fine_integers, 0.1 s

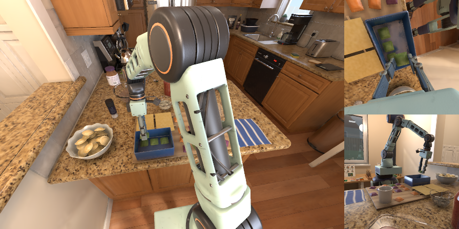R 420 192 1053, -24 0 -97, -97 0 24, 42. Base. Camera 1 122 1553, 72 -12 -68, -16 -99 0
42040,19237,105334,20968,-20923,-2490,4185,0,0,0

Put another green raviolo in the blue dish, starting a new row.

41065,20713,104234,20889,-20898,-2678,4021,-2,-15,-1
